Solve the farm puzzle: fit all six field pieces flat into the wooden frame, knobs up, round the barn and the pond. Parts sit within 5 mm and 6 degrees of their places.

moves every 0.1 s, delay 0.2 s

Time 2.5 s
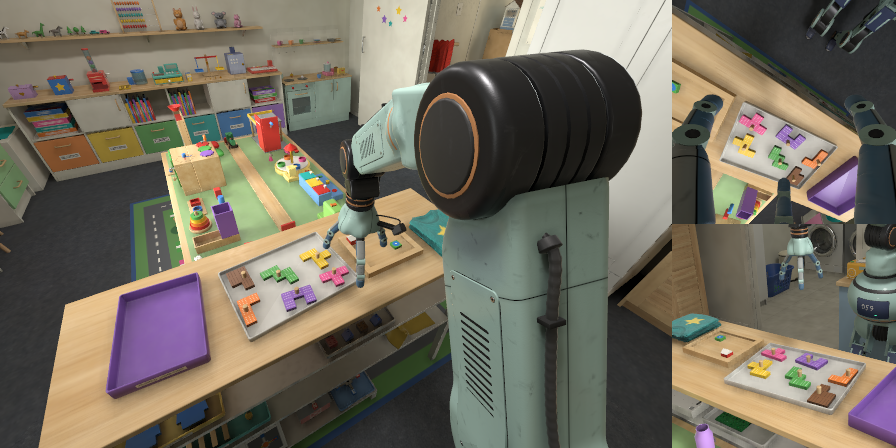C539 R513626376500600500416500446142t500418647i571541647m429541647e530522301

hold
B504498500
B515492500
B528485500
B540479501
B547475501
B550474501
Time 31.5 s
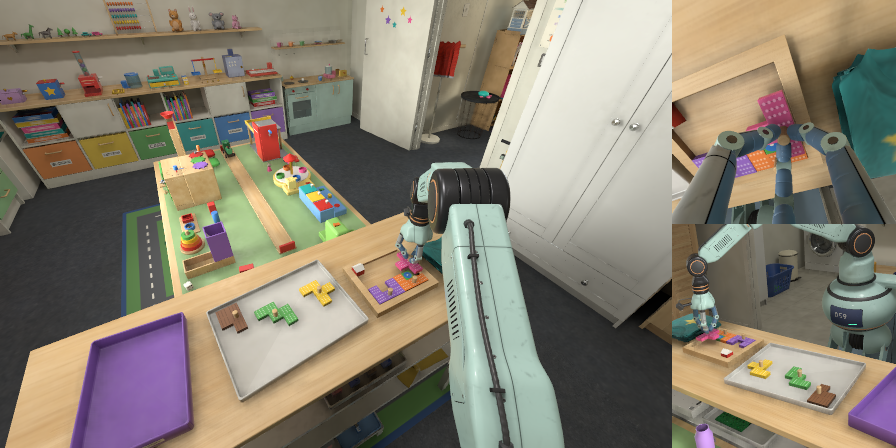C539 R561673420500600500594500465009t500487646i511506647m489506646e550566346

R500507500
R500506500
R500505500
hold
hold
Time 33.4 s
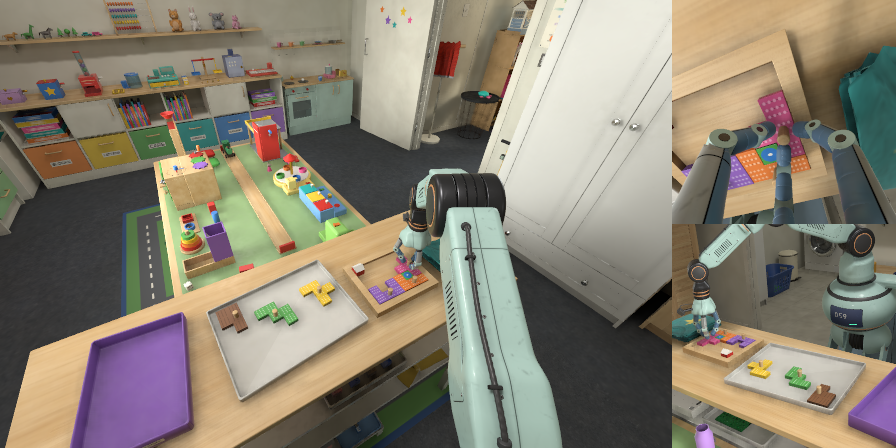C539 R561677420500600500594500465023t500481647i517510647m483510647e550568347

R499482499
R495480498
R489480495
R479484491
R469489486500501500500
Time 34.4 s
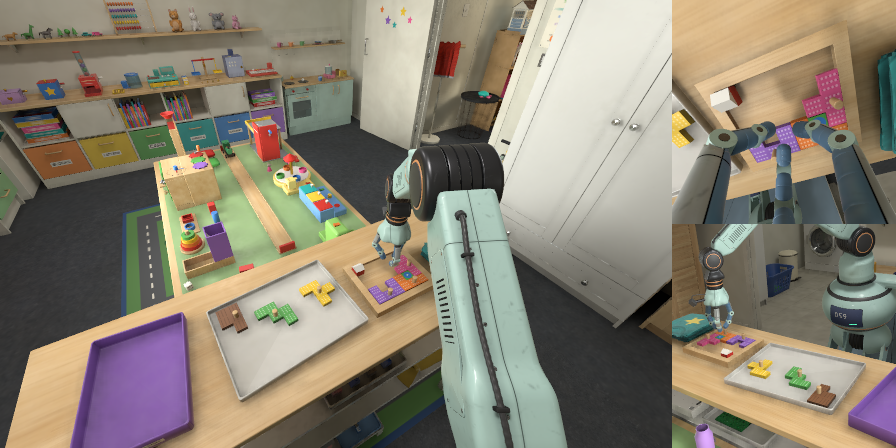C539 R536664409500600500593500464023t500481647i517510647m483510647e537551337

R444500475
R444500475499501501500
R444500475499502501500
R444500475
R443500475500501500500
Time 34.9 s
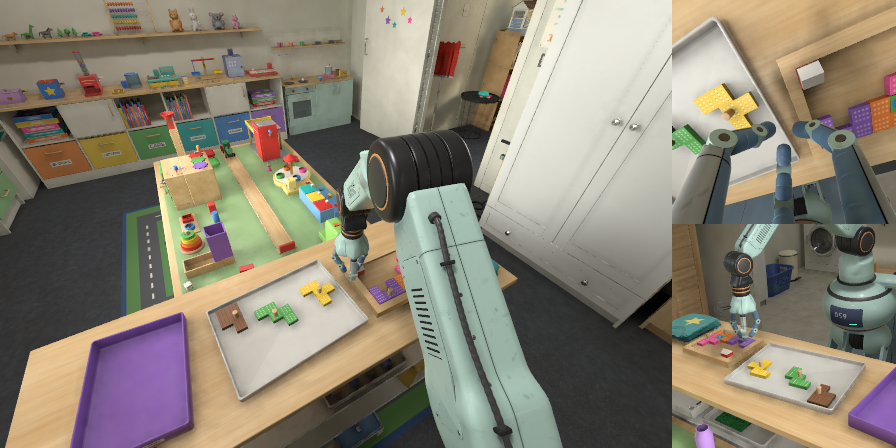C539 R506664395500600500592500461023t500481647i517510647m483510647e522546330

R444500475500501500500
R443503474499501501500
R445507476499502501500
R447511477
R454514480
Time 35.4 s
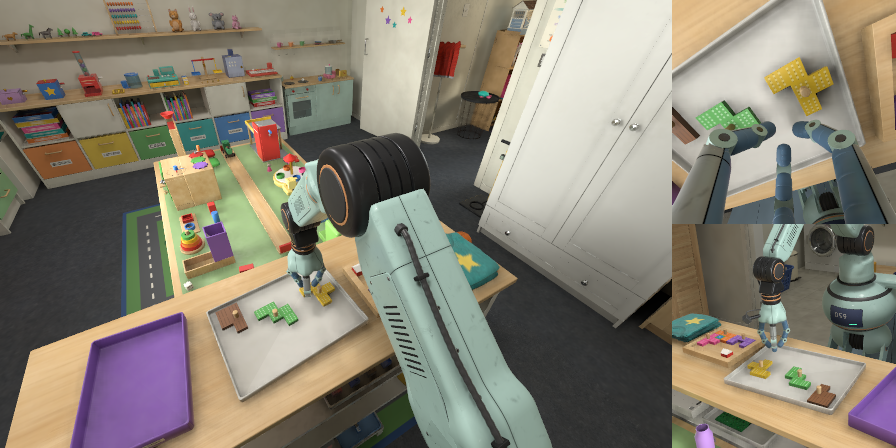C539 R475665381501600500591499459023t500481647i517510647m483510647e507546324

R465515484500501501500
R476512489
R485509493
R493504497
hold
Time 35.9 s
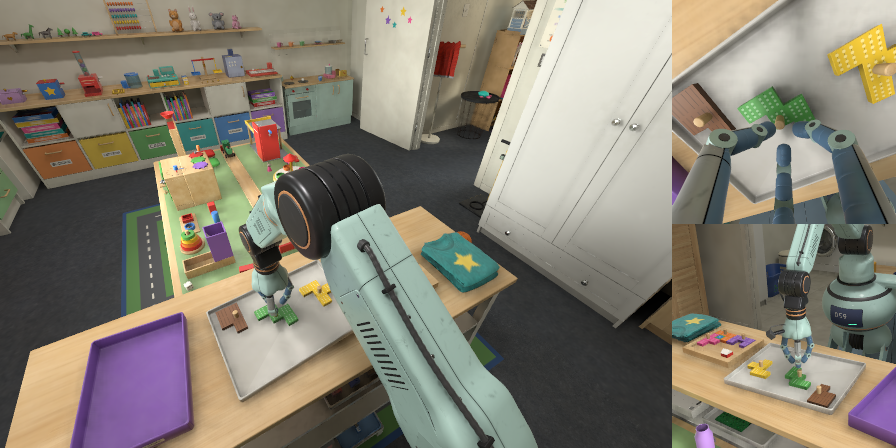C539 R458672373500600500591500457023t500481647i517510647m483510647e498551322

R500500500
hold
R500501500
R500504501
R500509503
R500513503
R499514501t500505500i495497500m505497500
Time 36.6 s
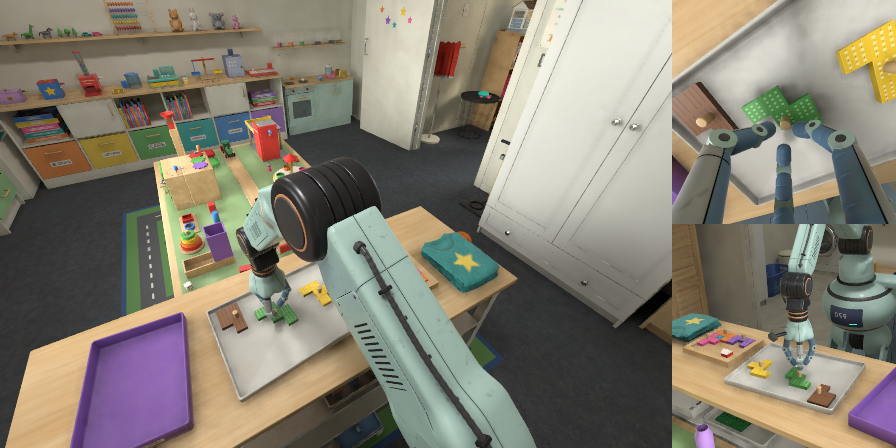C539 R457674373500600500591500458023t500481647i517510647m483510647e497553323

R500512500
R500508500t500505500i495497500
Rt500505500i495496500m505497500
Rt500505500i499499499m501500499
Rt500501500i498499499m502499499
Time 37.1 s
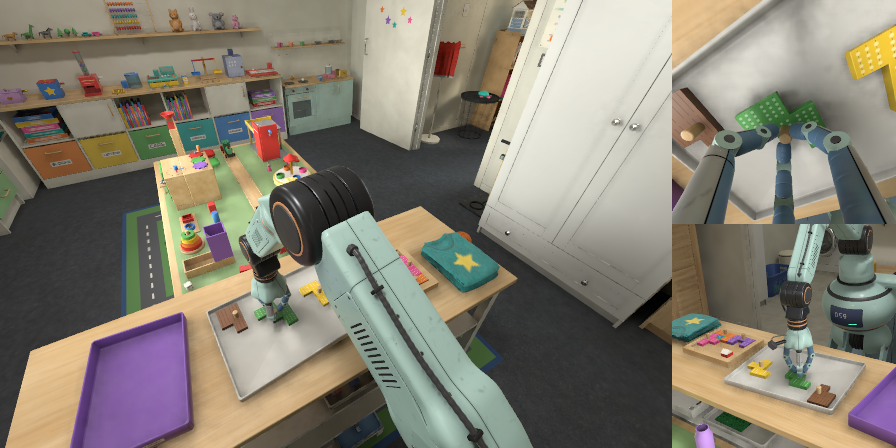C539 R457679374500600500591500458013t500486647i513508647m487507647e496556325

Rt500503498i493496496m506497497
Rt500506496i489493494m511494494
Rt500508495i487492493m513493493
R500499500i488493493
R500495500
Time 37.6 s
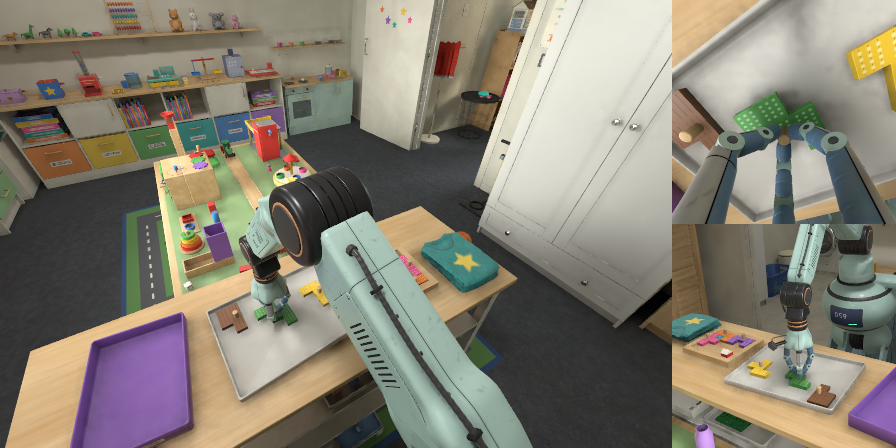C539 R457680374500600500591500458010t500488646i511506647m488506646e496556325

R500490500i488494494m511494494
R500483500
R501477500
R505474502500497500500
R511474506500493500500
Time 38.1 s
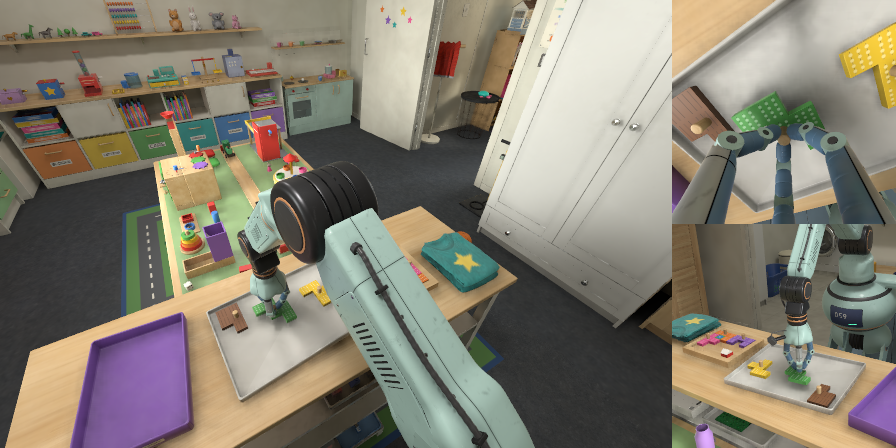C539 R457673374500600500591500458009t500488646i511506647m488506646e497552322

R523480512500487499500
R534487518500481499500
R545493524499474500500
R554498528499469500500
R558500530500466500500
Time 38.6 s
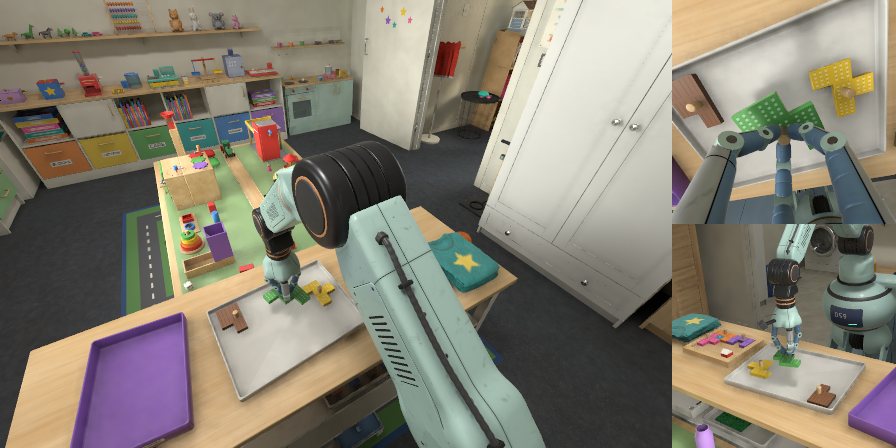C539 R472663382500600500599500486009t500488646i511506647m488506646e507546323

R561500531501464499500
R560500531501465499500
R561501532500464499500
R560503531500465500500
R557504529500466500500
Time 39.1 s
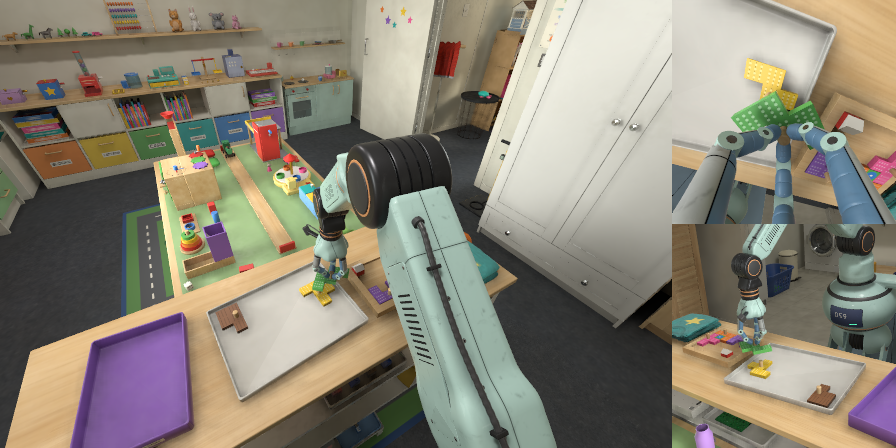C539 R504664398500600499587500549009t500488646i511506647m488506646e521548332

R549505525500471499500
R539505520501477499500
R527505514501484499500
R516503508500490499500
R507501504
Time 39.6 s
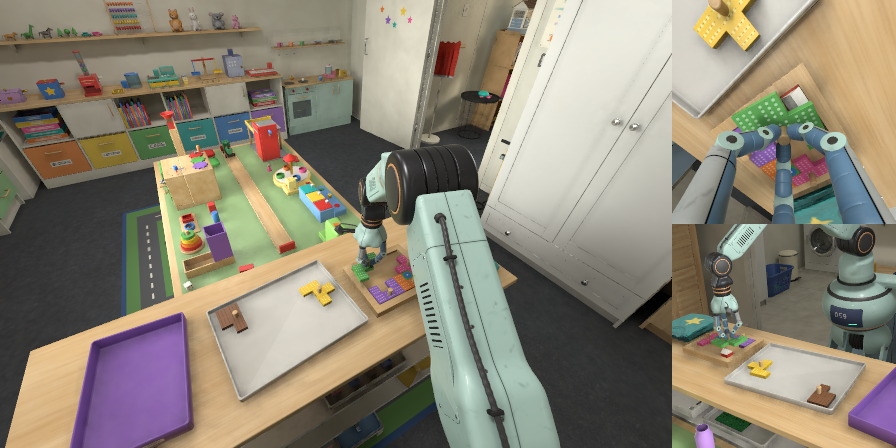C539 R528666410500600499555501584009t500488646i511506647m488506646e533555339

R502501501501499500500
hold
hold
hold
hold
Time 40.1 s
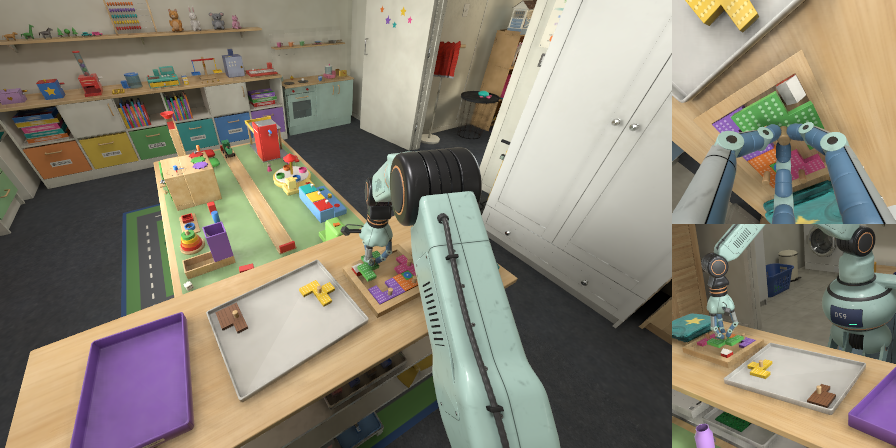C539 R530667412500600500552500586009t500488646i511506647m488506646e534555339

R500500499501498500500
R500502499501497500500
R500504499501498500500
R499506500
R499507500i488495493
R500509500
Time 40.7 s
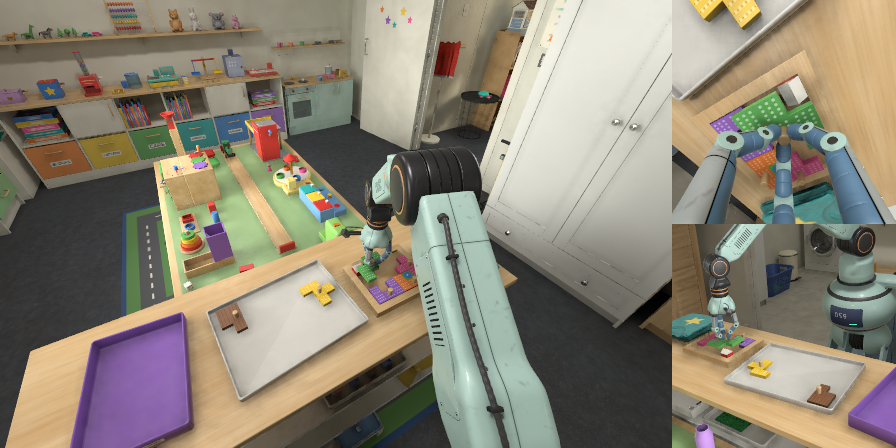C539 R529668411500600501549499587009t500488646i511506647m488506646e533555339

R501510500
R500511500
R500509500
R500507500
R500506500
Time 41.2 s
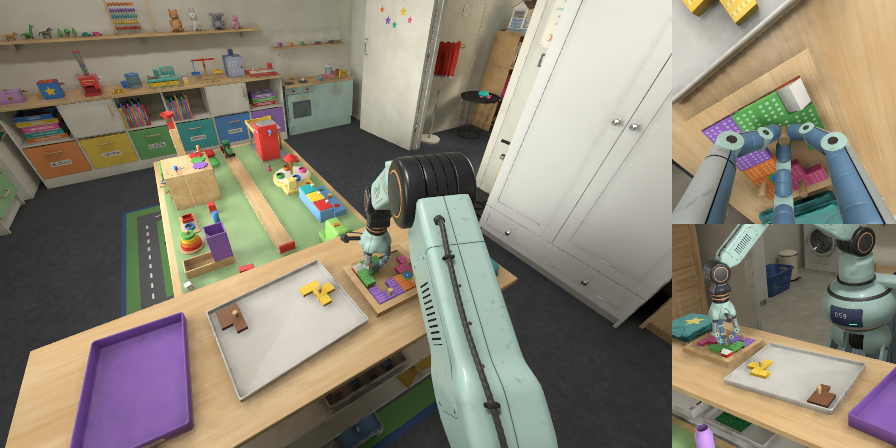C539 R529673411500600501549499587009t500488646i511506647m488506646e533558341

R500506500
R500506500
R500505500
R500503500
hold
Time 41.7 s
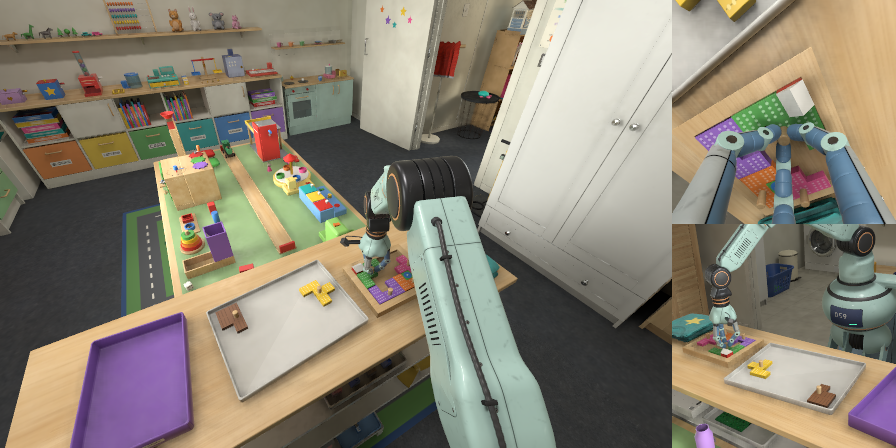C539 R529677411500600501549499587009t500488646i511506647m488506646e533560342

hold
Rt500506498i491496496m509496496
Rt500502500i497499499m503498499
Rt500499500i501501500m499501500
Rt500497500i503502500m497502500
Rt500495499i504502499m496502499
hold
Ri503502500m498502500
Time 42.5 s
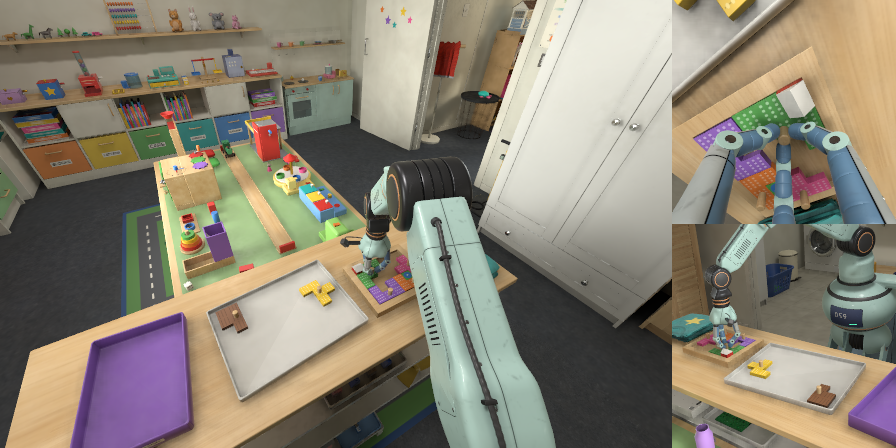C539 R529677411500600501549499587014t500485646i513508647m486507647e533560342

Rt500498500
Rt500499501
Rt500499501i501500500
Ri501500500
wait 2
R500497500
R500494500
R500489500
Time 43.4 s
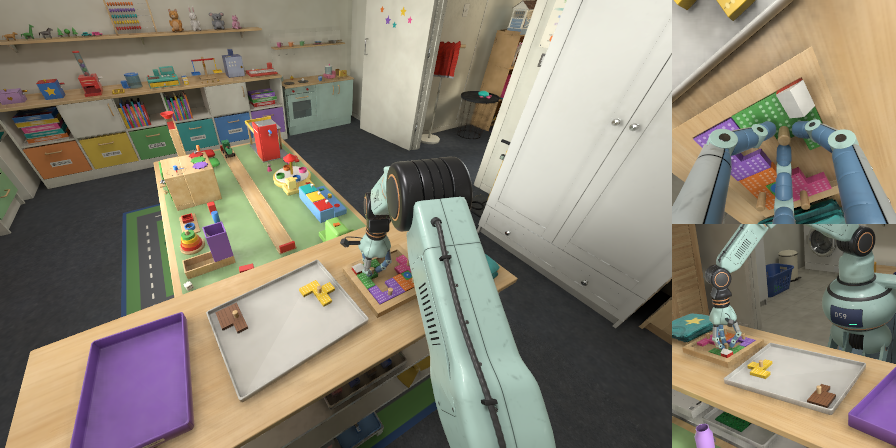C539 R529677411500600501549499587022t500481647i517510647m484509646e533560342

R499486500
R496485498
R490486496
R480488492500501500500
R470492488499503500500
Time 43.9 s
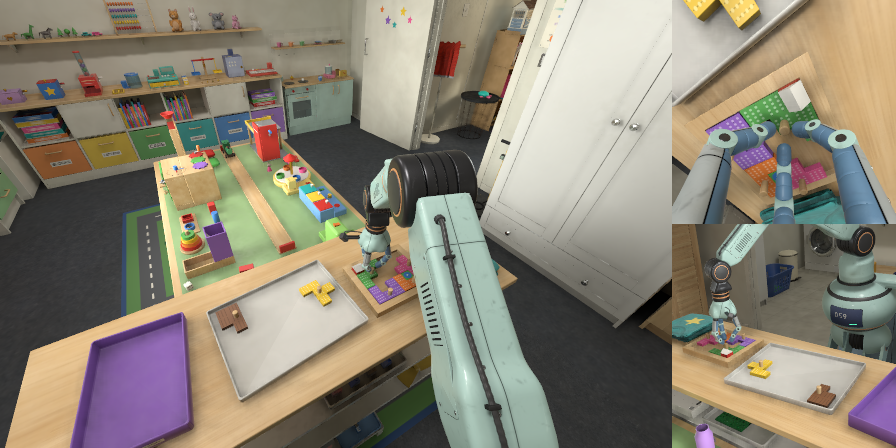C539 R527670410500600502549499587022t500481647i517510647m484509646e532555339

R459496484499504500500
R451500481499504500500
R448504480500504500500
R448507480500504501500
R456509483499503501500
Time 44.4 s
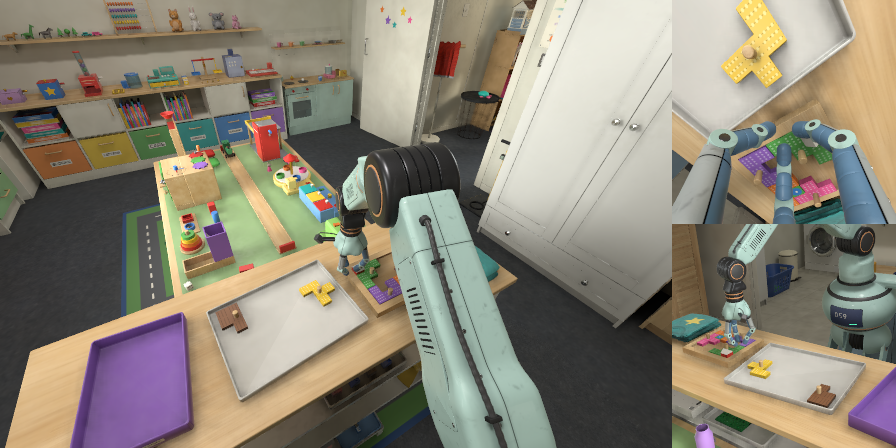C539 R505668402501600501555499584022t500481647i517510647m484509646e521552334

R464510486499503501500
R476508491
R486505494500501500500
R494502497
hold
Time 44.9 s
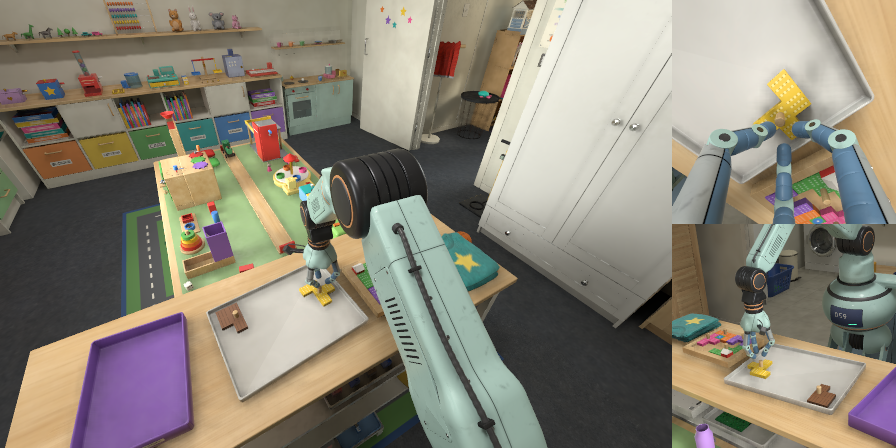C539 R488672395500600500558499581022t500481647i517510647m484509646e513554333

hold
hold
R500505499
R500509498
R500513498
R500514499t500505500i496498500m504498500
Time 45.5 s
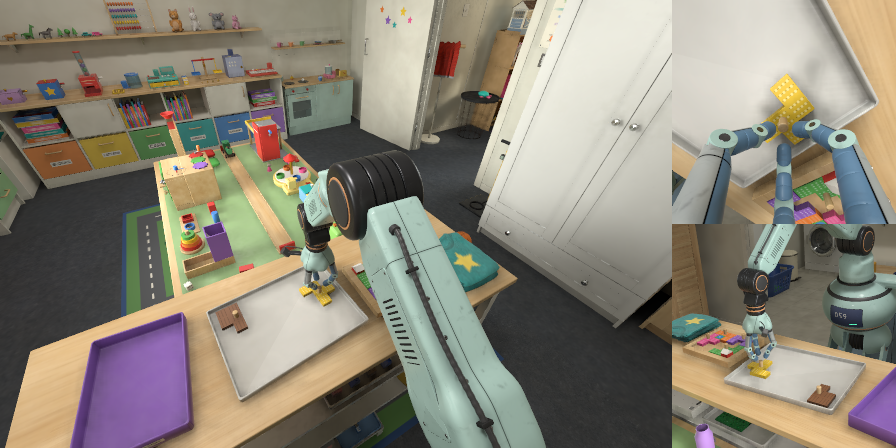C539 R488674394500600500558500581022t500481647i517510647m484509646e512555333

R500512500
R500508500t500505500i496498500m504497500
R500504500t500505500i496497500m504497500
Rt500505500i496497500m504497500
Rt500501499i499499499m501499499
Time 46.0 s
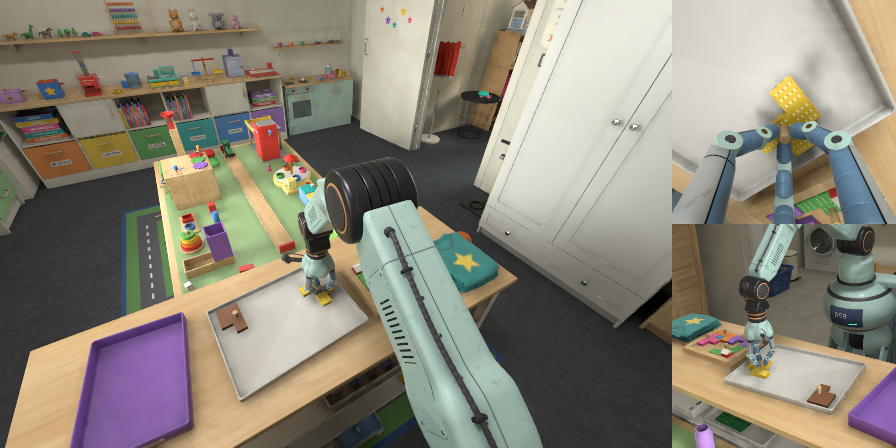C539 R488680394500600500558500581013t500486647i513508647m488507647e512558335

Rt500503498i495497497m505497497
Rt500507496i491495494m510495494
Rt500509495i489494493m511494493
R500499500t500508496i489494494m511494494
R500495500
R500490500
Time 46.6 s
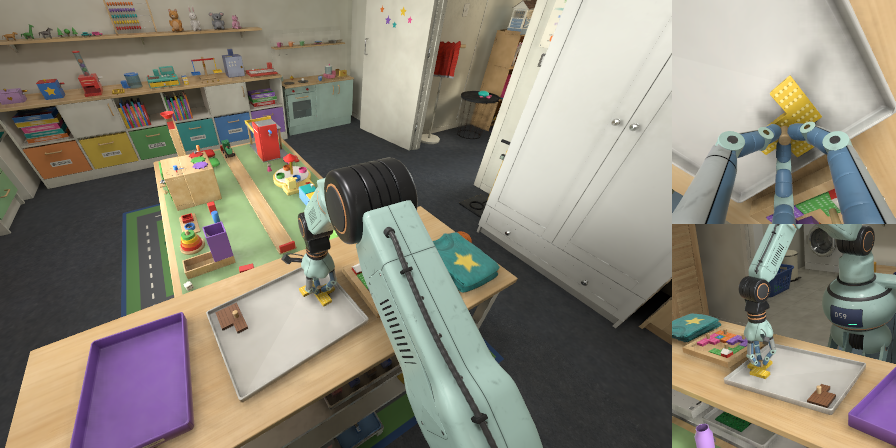C539 R488680394500600500558500581009t500488646i512507646m489506646e512557335

R500483500
R501478500
R504476501500498500500
R508477502499494500500
R516481504499487500500
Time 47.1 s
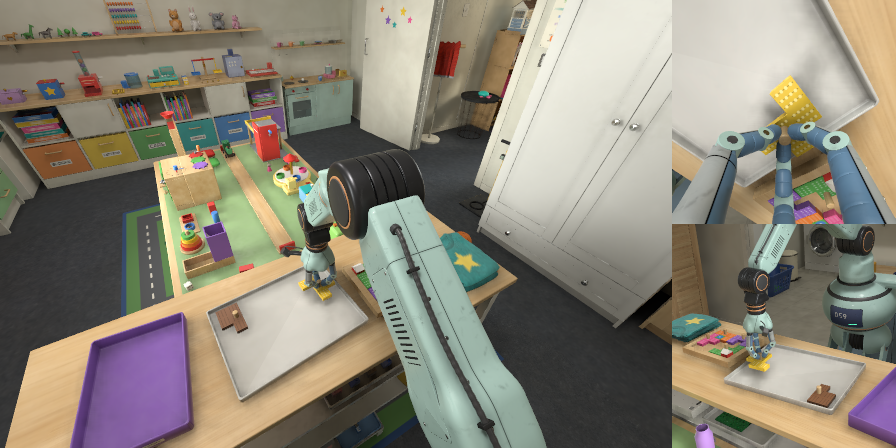C539 R488671394500600500558500581009t500488646i512507646m489506646e513553332

R524486506500480500500
R532493509500473500500
R539498510500469499500
R543500512500466499500
R544500512500465500500
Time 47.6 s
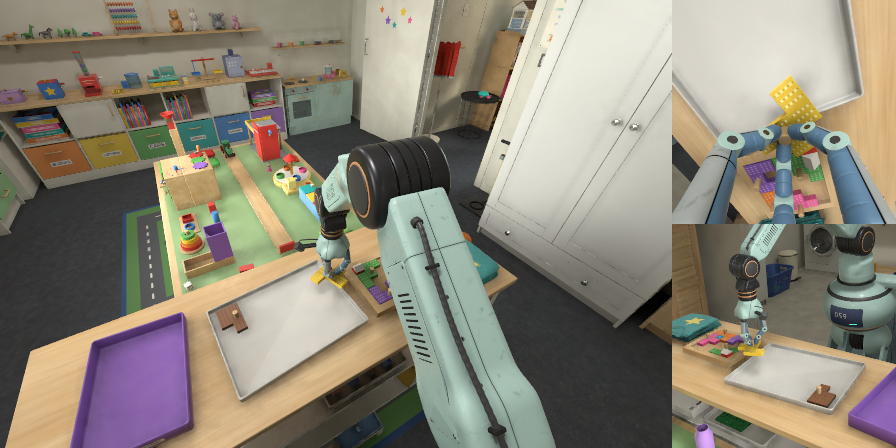C539 R500664398500600500526500596009t500488646i512507646m489506646e519548331

R544501511500464500500
R544501511500464499500
R543502511500464499500
R541503511500466499500
R536504510501470500500
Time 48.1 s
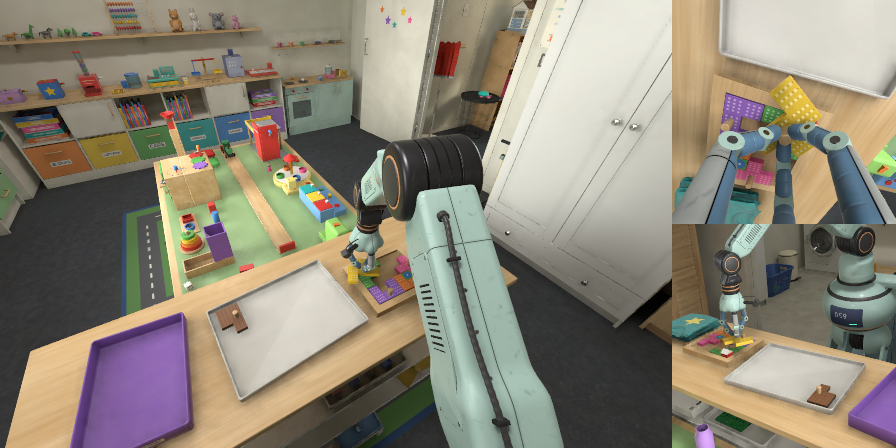C539 R526665404500600500456500590009t500488646i512507646m489506646e532549335

R528504508501477500500
R520504505500484499500
R511503503500491499500
R505501501500495500500
hold
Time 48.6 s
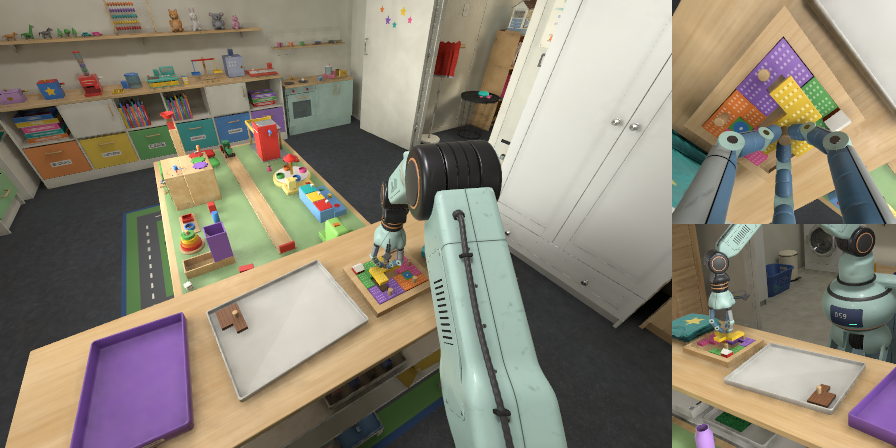C539 R540667408500600500425500567009t500488646i512507646m489506646e539552338

hold
hold
R500507501
R501513501500499500500
R501516500
R501514500
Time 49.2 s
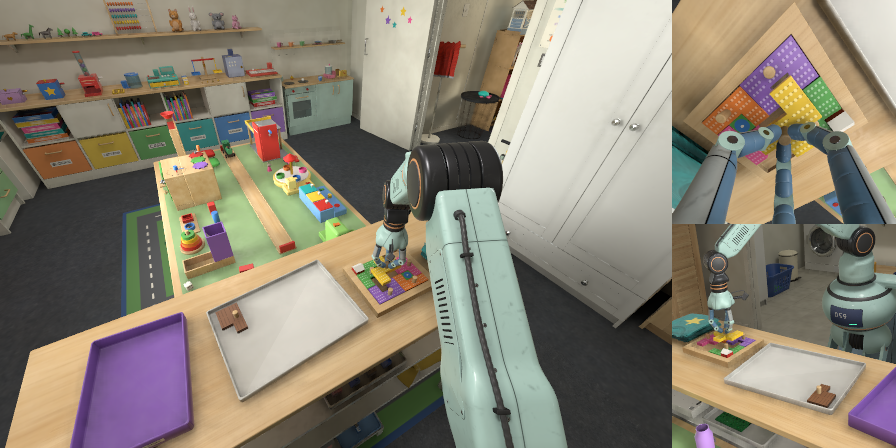C539 R540669408500600500424500565009t500488646i512507646m489506646e539554339

R500511500
R500508500
R500506500
R500506500
R500506500
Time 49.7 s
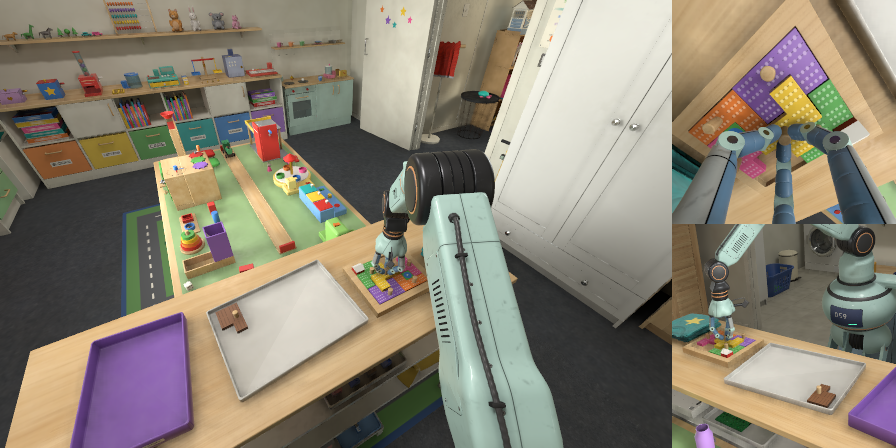C539 R541675408500600500424500565009t500488646i512507646m489506646e539557341

R500505500
hold
hold
Rm511495494
hold
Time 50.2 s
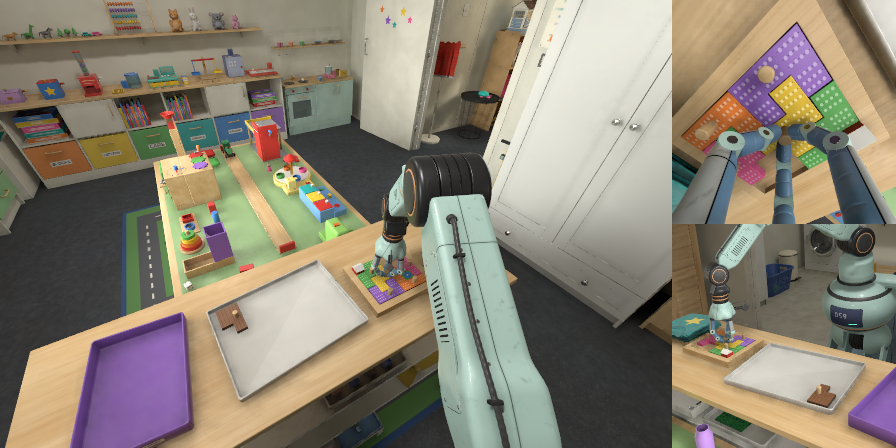C539 R541677408500600500424500565011t500487646i512507646m488507646e539558342

Rt500506497i492495496m508497496
Rt500502499i497498499m503499499
Rt500499500i501501500m499500500
Rt500497500i503502500m497501500
Rt500495500i504502500m496502500
hold
Rt500497500i502501500
Rt500498500m498501500
Rm499501500
Rm499501500
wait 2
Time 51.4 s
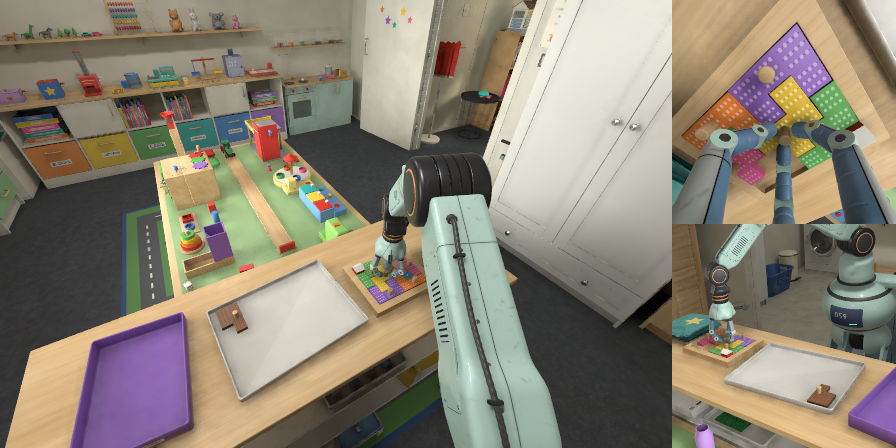C539 R541677408500600500424500565021t500481646i516509646m484509646e539558342

R500496500t500499500
R500492500
R500486500
R499481500
R495478498i501500500
R488480496
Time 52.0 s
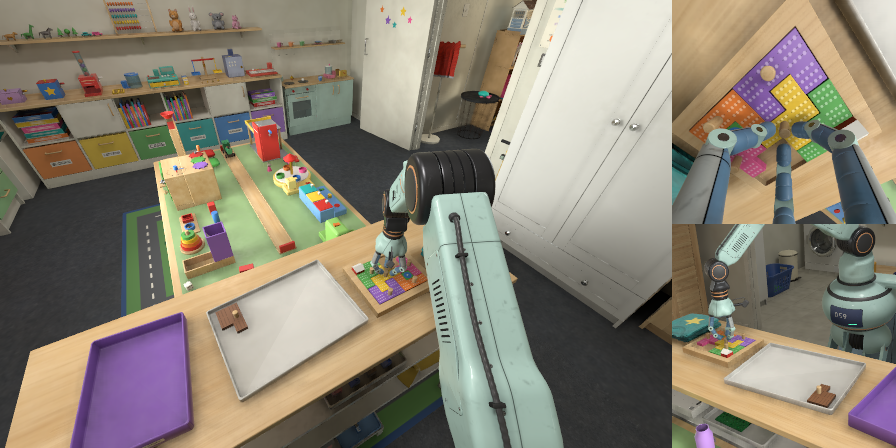C539 R541673408500600500424499565022t500480646i516509646m483509646e539556340

R478484493500499500500
R467489490
R455494486
R445498483500499500500
R440500481
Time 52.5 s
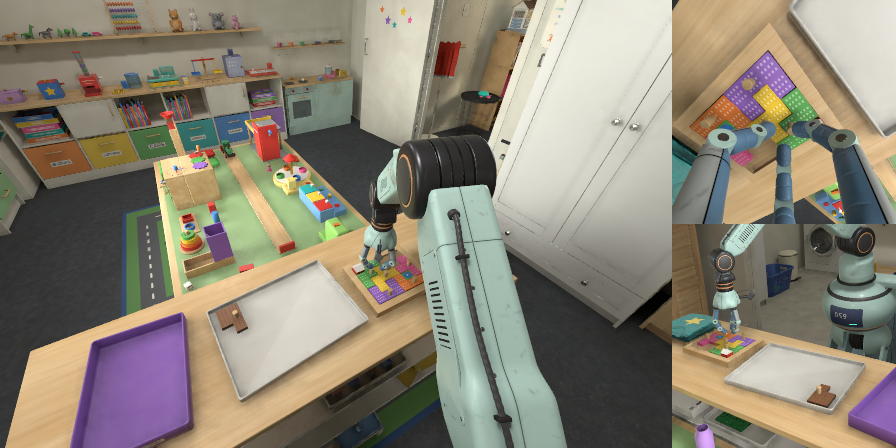C539 R526664404500600501423499564023t500480646i517509646m483509646e532548334

R440500481
R441500481499499500500
R440500481
R438500481500499501500
R439500481500499501500
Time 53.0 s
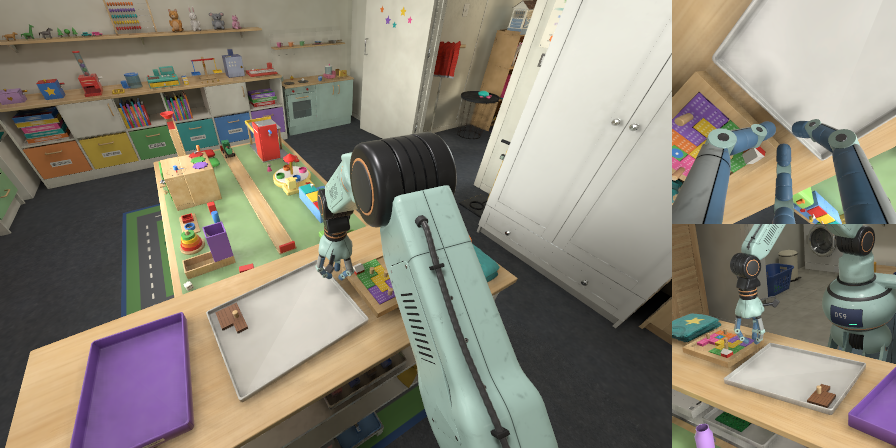C539 R497664394501600500422500563023t500480646i517509646m483509646e520547330

R441500481
R440500481500499501500
R439501480
R439503481499499500500
R441507482
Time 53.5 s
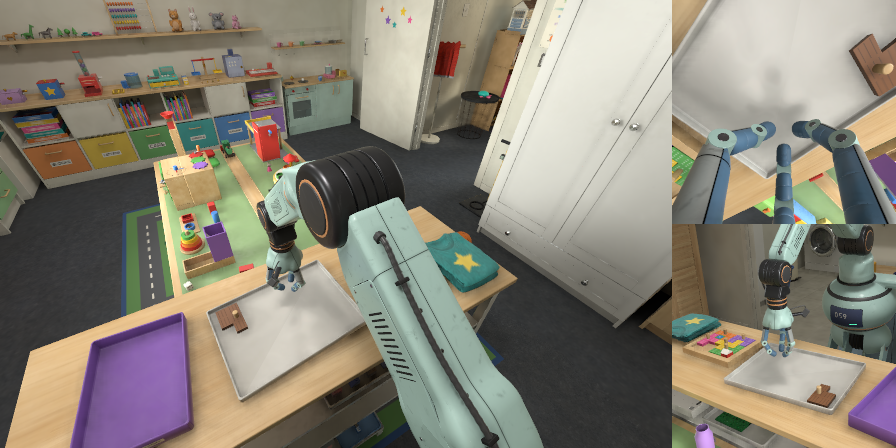C539 R461664383500600501421500561023t500480646i517509646m483509646e501551324

R443512482500499501500
R453515485
R462515488500499501500
R473513492
R484509495
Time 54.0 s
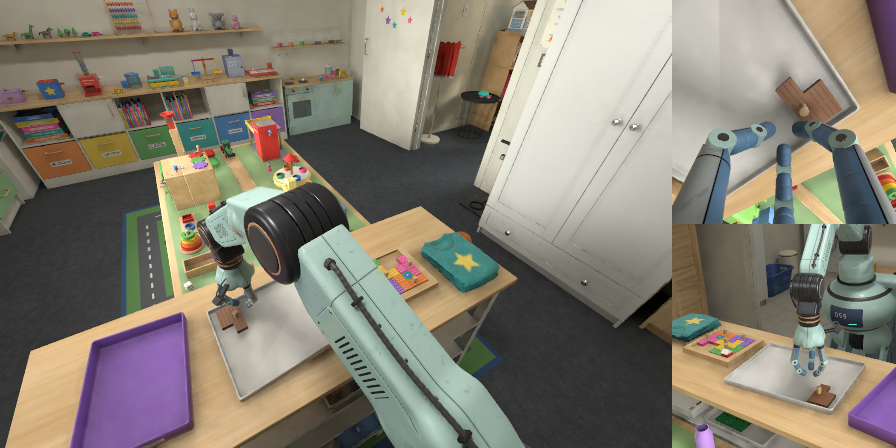C539 R433670374501600500420501560023t500480646i517509646m483509646e486563321

R493505497
hold
hold
R502503500
R503507500
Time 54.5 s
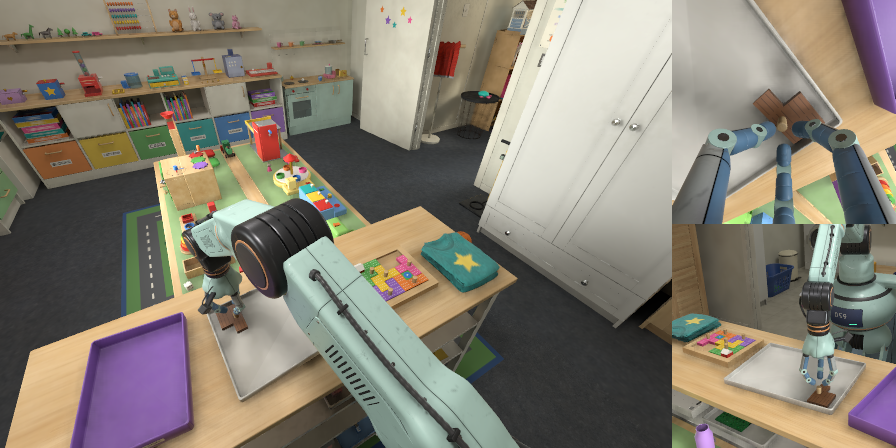C539 R429673373500600500420500560023t500480646i517509646m483509646e484566321

R503512500
R501514500t500504500i496498500m504498500
R500513500
R500509500t500504500i496498500m504498500
R500505500t500504500i496498500m504498500
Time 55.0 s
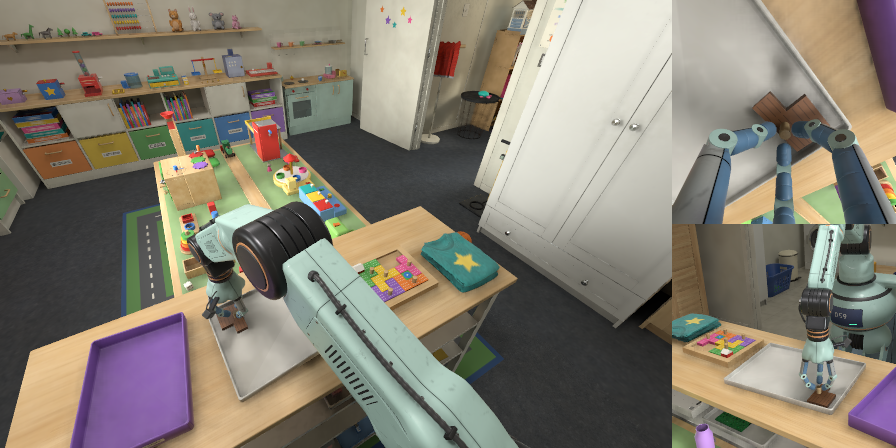C539 R430678372500600500420500560020t500482646i516509646m485509647e483568322

Rt500504500i496498500m504498500
Rt500504500i498499500m504497500
Rt500500499i498499499m502499499
Rt500503498i494497496m506497496
Rt500506496i490494494m510494493
R500499500t500506498i492496496m508496496
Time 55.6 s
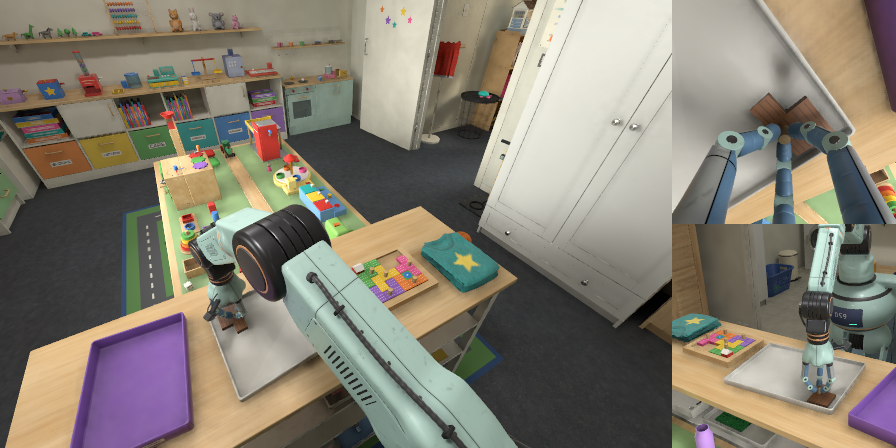C539 R430680372500600500420500560011t500486646i512507647m488506647e483569322

R500494500
R501487500
R500478500i492496496m508496496
R501471500t500505497
R505468502500498500500i491495495m509495495
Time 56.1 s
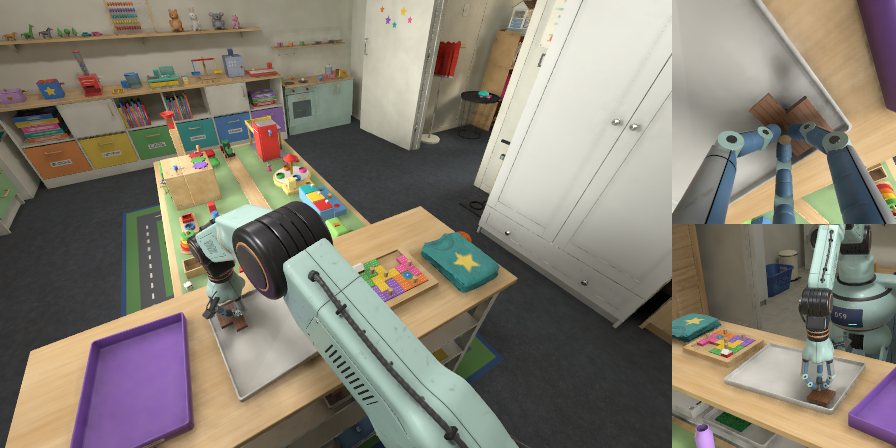C539 R430676372500600500420500560010t500487646i512507646m489506647e483568322

R511470505500496500500
R521476510500492500500
R531483515500489500500t500506497
R542491521500485499500
R550497525500481499500i490495495m510495495
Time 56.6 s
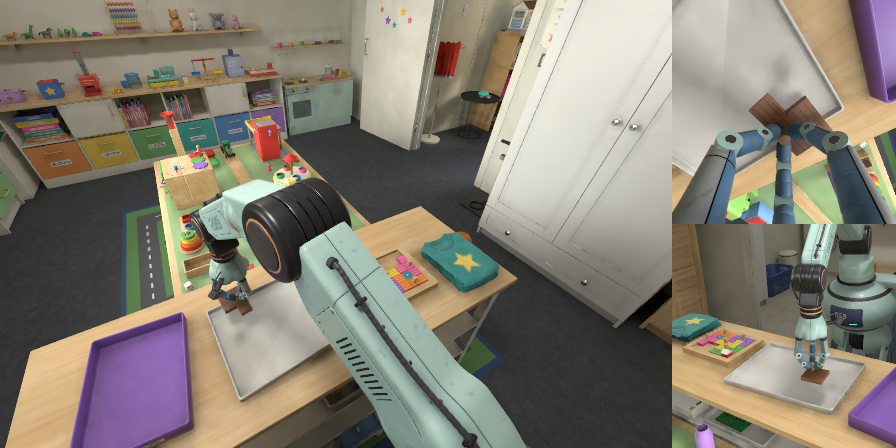C539 R439660377499600501414499551010t500487646i512506646m489506646e491556320

R554500527500480500500t500507497i489494494m511494494
R556500527500480499500
R556499527500480499500
R556500527500479499500
R556500527500479499500
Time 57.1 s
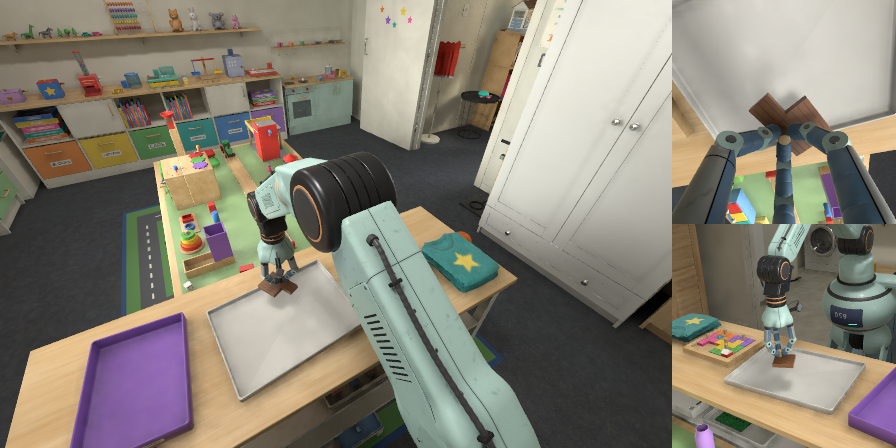C539 R468660391500600500401500516010t500487646i512506646m489506646e505551327

R557500527500479499500
R557500527500479500500
R556500527500479500500
R556500528501479499500
R556500528501480499500
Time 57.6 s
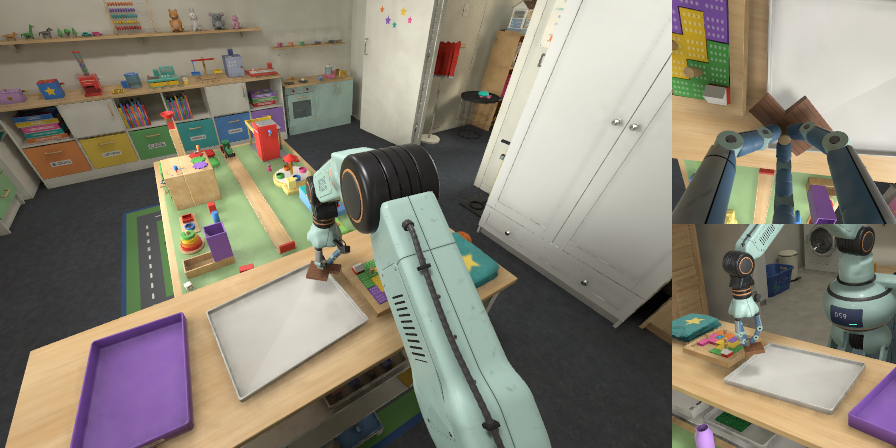C539 R495660404499600500402499481009t500487646i512506646m489506646e517551333

R556501527500480499500
R556502527500479499500
R555505526501480500500
R553509525501481500500
R546512522501483499500
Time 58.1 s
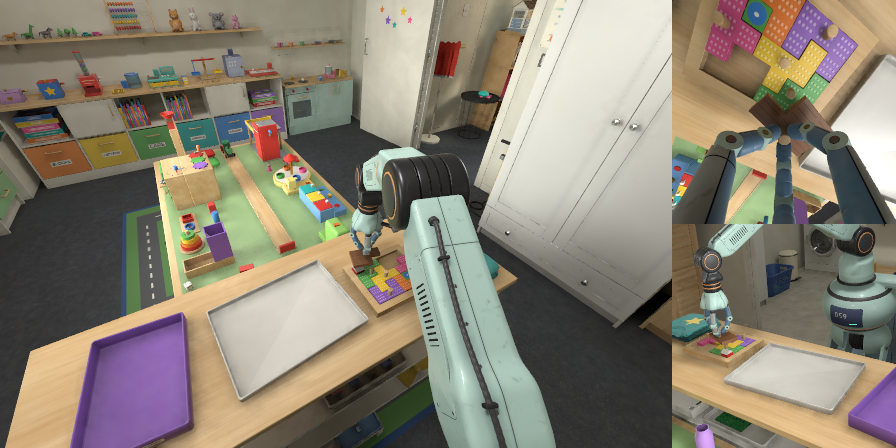C539 R529661421499600500419499442009t500487646i512506646m489506646e534560342

R535512517500487499500
R524510512500491500500
R515507507501494500500
R507504504
hold
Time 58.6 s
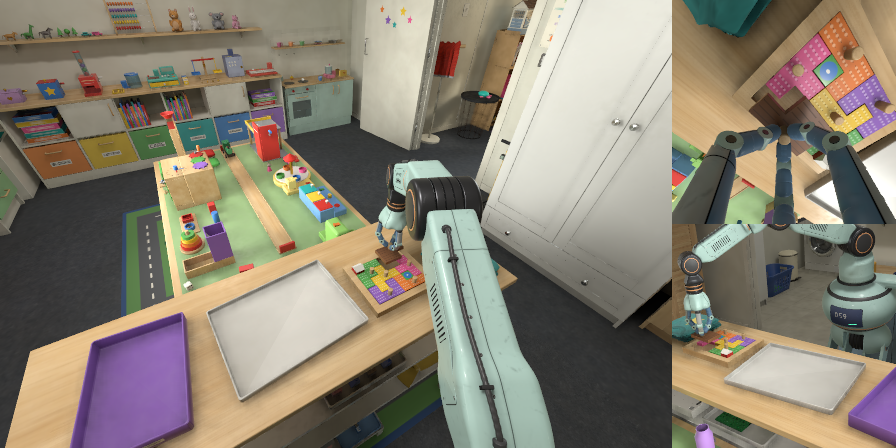C539 R546666429499600500433499426009t500487646i512506646m489506646e543571348

hold
hold
R499506501499499500500
R499512502497499501500
R499515502498499501500
R500515502
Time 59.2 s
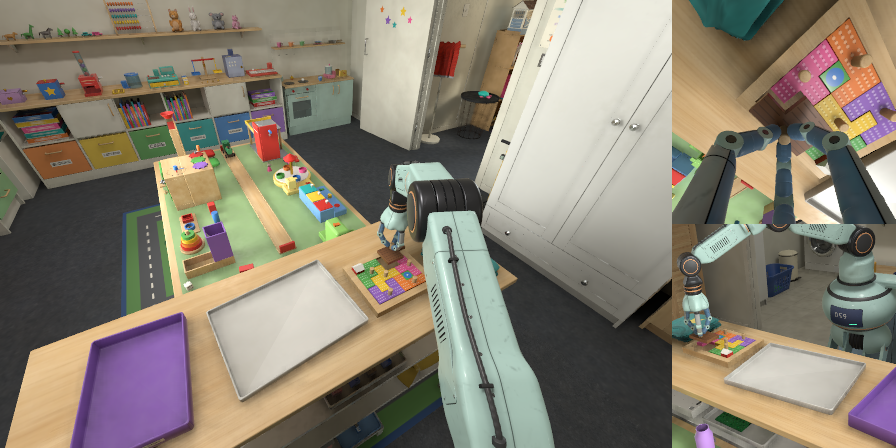C539 R547668430500600500435500424009t500487646i512506646m489506646e544573349

R500512500
R500508500
R500506500
R500507500
R500506500
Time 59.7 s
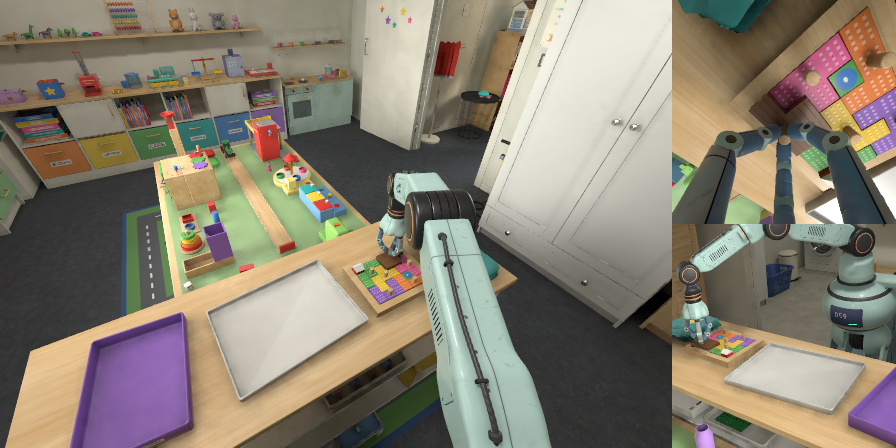C539 R547675430499600498435498424009t500487646i512506646m489506646e544579351

R500505500
hold
hold
hold
Rt500505498i492495496m508496496
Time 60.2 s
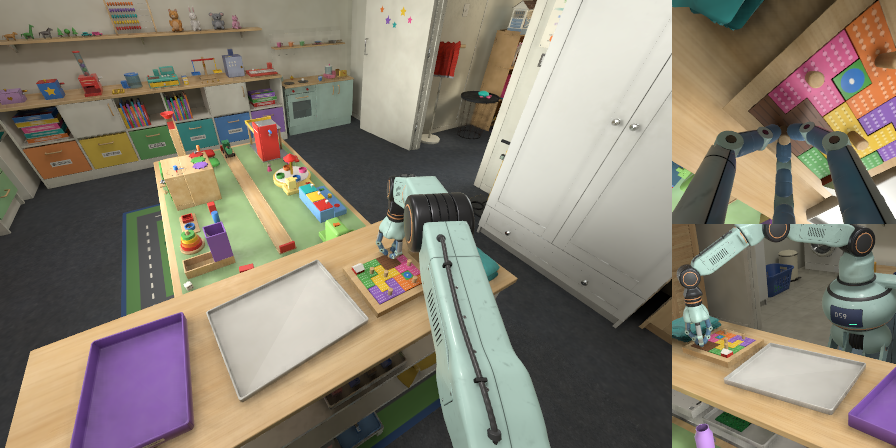C539 R547677430499600498435498424010t500487646i512506646m489506646e544580351

Rt500502499i497498499m503499499
Rt500499500i501501500m499501500
Rt500497500i503502500m497502500
Rt500496500i504502500m496502500
hold
Ri502501500m497502500
Rt500498500i501501500
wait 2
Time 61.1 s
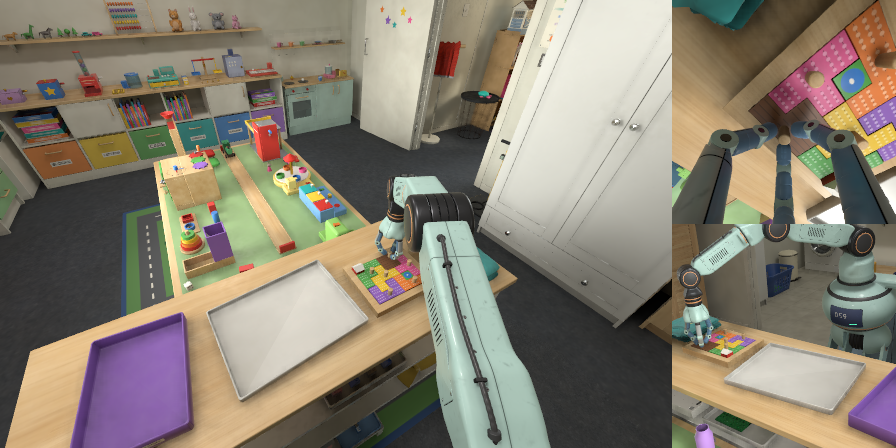C539 R547677430499600498435498424021t500482646i516509646m484509646e544580351

hold
R500495500t500499501
R500488500
R500478499
R500470496t500494500i505504500m494503500
R499462489t500489500i510506500m490506500
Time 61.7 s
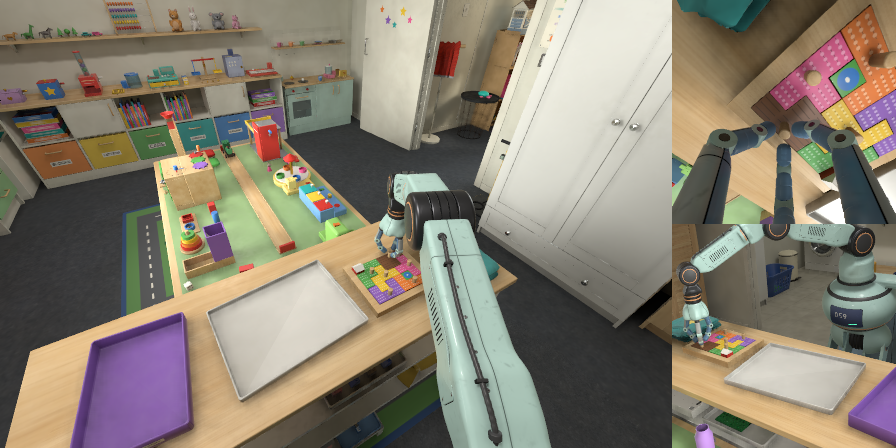C539 R547672430499600498435498424022t500480647i516509646m484509646e544577350

R499458481
R500460474
R500462470
R499469473
R499476479
